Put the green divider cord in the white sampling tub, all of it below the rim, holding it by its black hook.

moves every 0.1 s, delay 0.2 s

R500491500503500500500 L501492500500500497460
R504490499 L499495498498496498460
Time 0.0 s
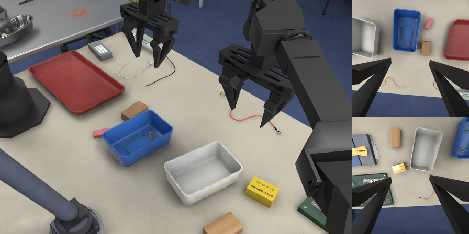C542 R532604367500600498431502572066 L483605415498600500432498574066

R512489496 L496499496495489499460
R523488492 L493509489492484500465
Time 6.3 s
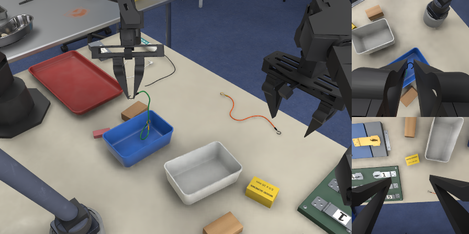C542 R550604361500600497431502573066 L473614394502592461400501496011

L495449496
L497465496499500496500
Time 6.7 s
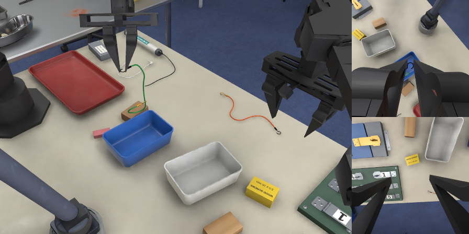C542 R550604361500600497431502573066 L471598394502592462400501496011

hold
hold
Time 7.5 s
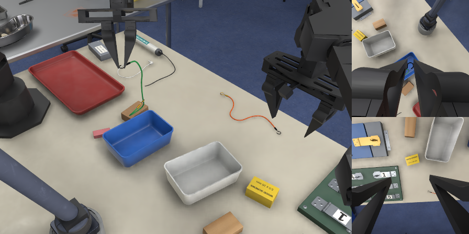C542 R550604361500600497431502573066 L471597394503592462400501496011

hold
hold
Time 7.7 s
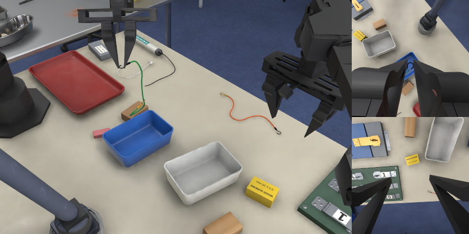C542 R550604361500600497431502573066 L471597394503592462400501496011

hold
hold
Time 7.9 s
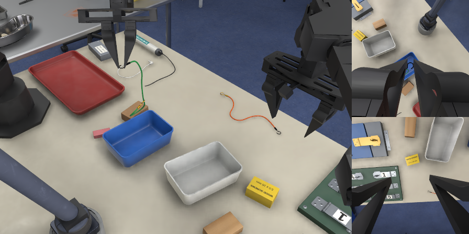C542 R550604361500600497431502573066 L471597394503592462400501496011

hold
hold
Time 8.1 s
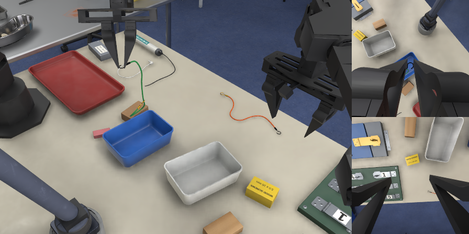C542 R550604361500600497431502573066 L471597394503592462400501496011

L504489494499502497500
L510491490500503498500
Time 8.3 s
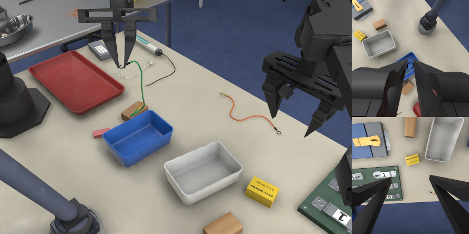C542 R550604361500600497431502573066 L471597394503592462400501496011

L520492481500504498500
L529494472500504499500
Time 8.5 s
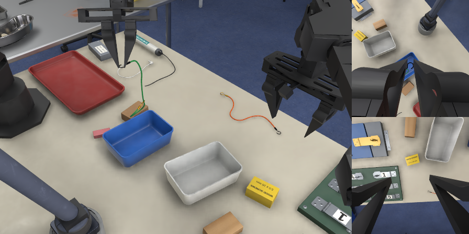C542 R550604361500600497431502573066 L471596393503592462400502496011

L539493462499503498500
L546493455499503498500
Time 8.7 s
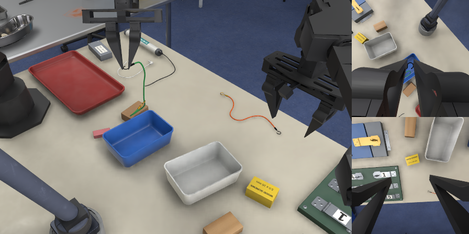C542 R550604361500600497431502573066 L474596391502593462400501498011

L550492451499503497500
L551491451499504496500
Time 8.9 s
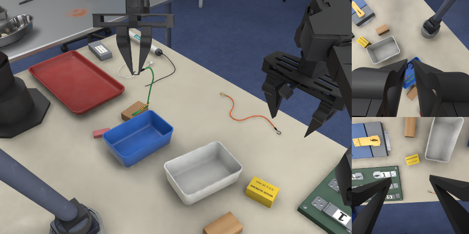C542 R550604361500600497431502573066 L481596385501593462400501500011

L547493454498504494500
L540497461497504493500
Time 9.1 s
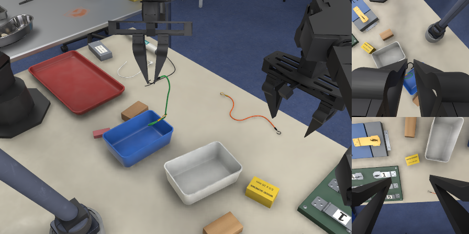C542 R550604361500600497431502573066 L489597378500593462400501501011

L528510471498504495500
L518523482499505498500
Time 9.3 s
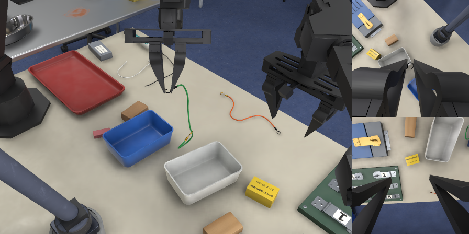C542 R550604361500600497431502573066 L497597371501592462400503503011

L508531494500505500500
L502533504500505499500
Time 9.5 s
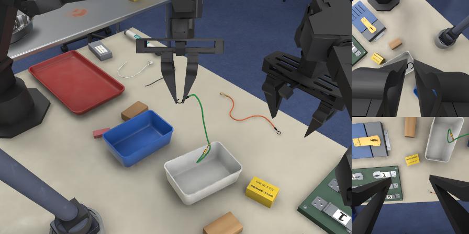C542 R550604361500600497431502573066 L501600367502592461400504505011

L498537514500505500500
L500538522500504499500
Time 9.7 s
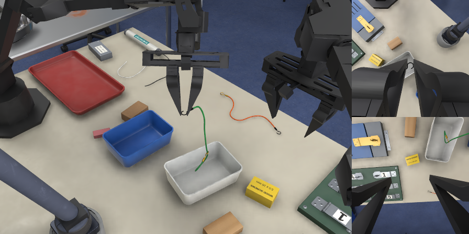C542 R550604361500600497431502573066 L502606366500592462400503509011

L513534528499503498500
L528532528499502498500
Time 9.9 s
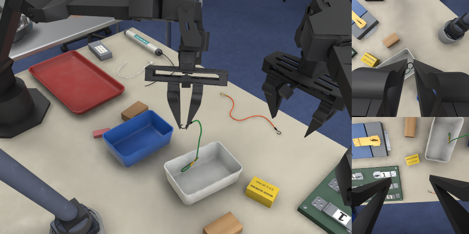C542 R550604361500600497431502573066 L502616367496593463401501512011

L538534520499502499500
L542538507
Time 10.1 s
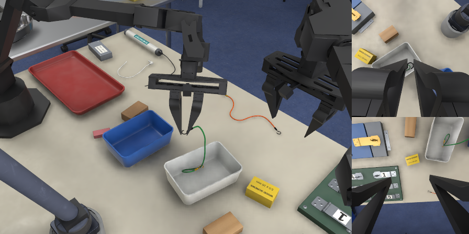C542 R550604361500600497431502573066 L503622371496593463401501514011

L534535487499502498500
L523533469499503497500
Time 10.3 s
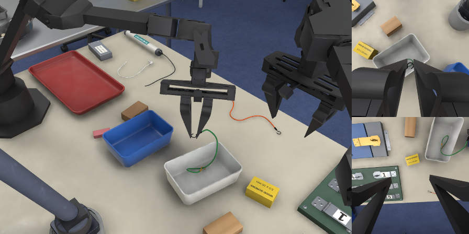C542 R550604361500600497431502573066 L509630375494593464401499515011

L505528462498504496500
L490524461498505495500
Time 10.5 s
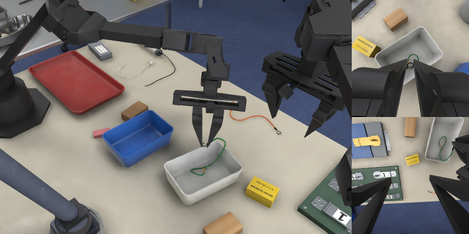C542 R550604361500600497431502573066 L515637374494593464401499515011

L481520468
L480515476498503496500
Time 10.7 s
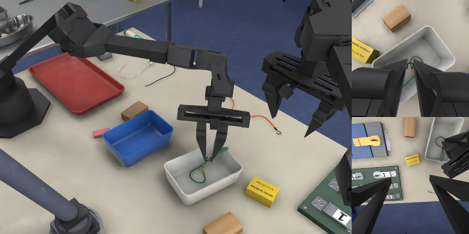C542 R550604361500600497431502573066 L515644369494593464401500517011

L486501484
L492493489
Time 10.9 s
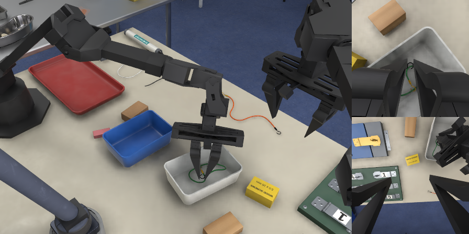C542 R550604361500600497431502573066 L511652364492593464402499519011

L497486492
hold
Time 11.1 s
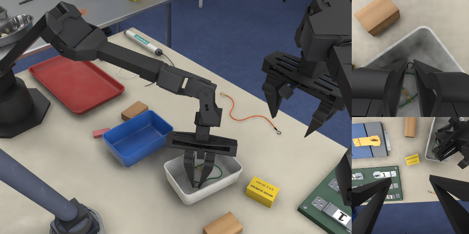C542 R550604361500600497431502573066 L508656362492593464402499520011

L503478495
hold
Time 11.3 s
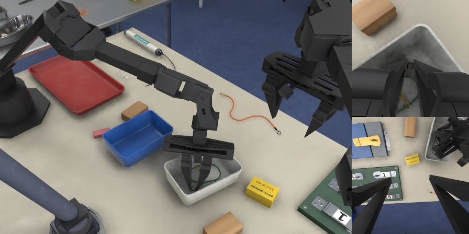C542 R550604361500600497431502573066 L507657362492593464402499520011

L503478495498502495509
hold
hold
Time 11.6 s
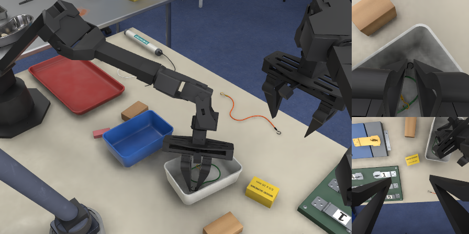C542 R550604361500600497431502573066 L507657362492593464402499519011

L504477495
L505475496
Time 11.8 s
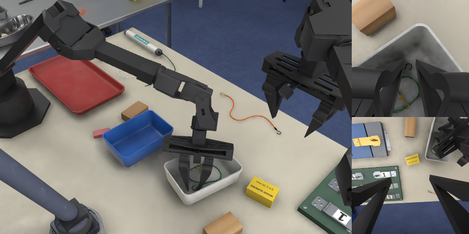C542 R550604361500600497431502573066 L507657362492593464402499520020

L508467499498499495500
L511457503498498495500
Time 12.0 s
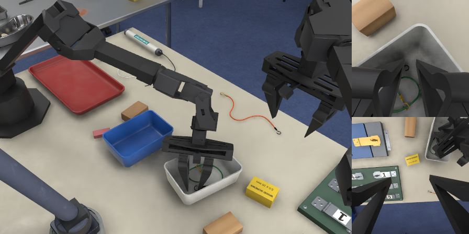C542 R550604361500600497431502573066 L507657362492593464402499520020

L514443508498497494500
L514431514498497494531
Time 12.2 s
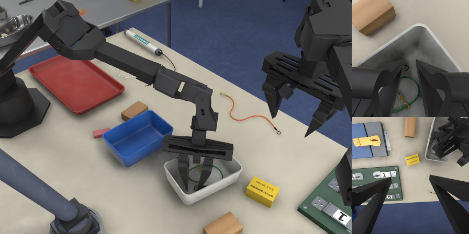C542 R550604361500600497431502573066 L507657362492593464402499520020

L513424518498497494500
L511420518498497494500
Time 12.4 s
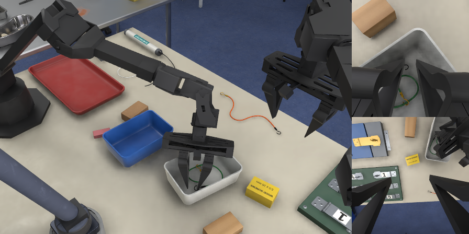C542 R550604361500600497431502573066 L507654362492593464402499520020

L508419516
L506420514498498494500
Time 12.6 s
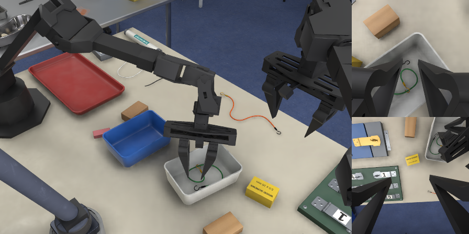C542 R550604361500600497431502573066 L508646365492593464402499519031

L504430511498498494500
L503442508
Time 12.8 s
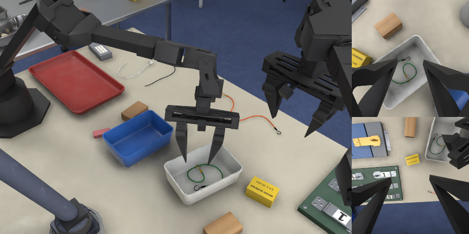C542 R550604361500600497431502573066 L509638367493593464402499517049

L503456504
hold
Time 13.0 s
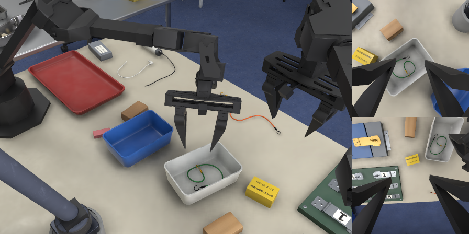C542 R550604361500600497431502573066 L510630369494593464401500517051

hold
hold
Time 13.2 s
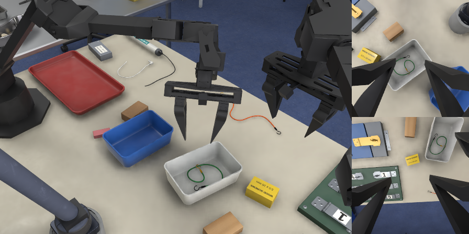C542 R550604361500600497431502573066 L510626370494593464401500516051

hold
hold
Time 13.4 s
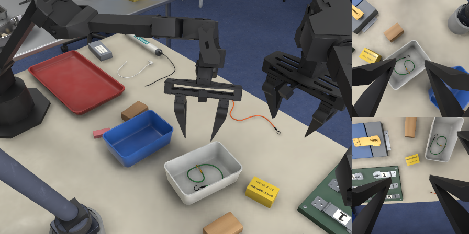C542 R550604361500600497431502573066 L510625370494593464401500516051

hold
hold
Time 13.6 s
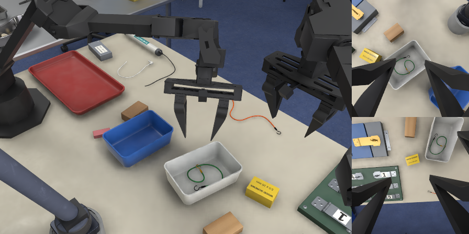C542 R550604361500600497431502573066 L510625370494593464401500517051

hold
hold
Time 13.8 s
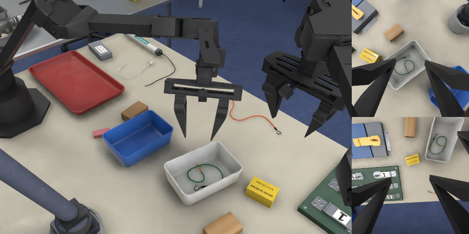C542 R550604361500600497431502573066 L510624370494593464401500517051

hold
hold
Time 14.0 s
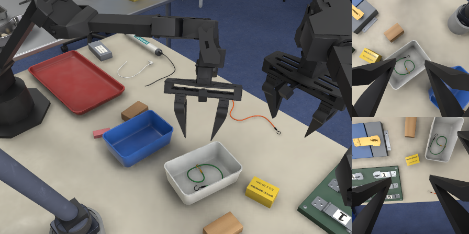C542 R550604361500600497431502573066 L510624370494593464401500517051

hold
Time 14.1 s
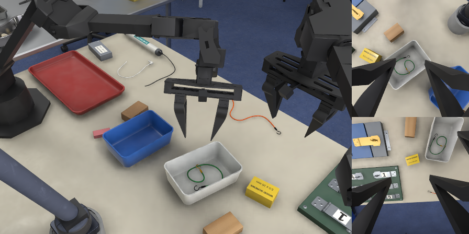C542 R550604361500600497431502573066 L510624370494593464401500517051

hold
L502477501
done
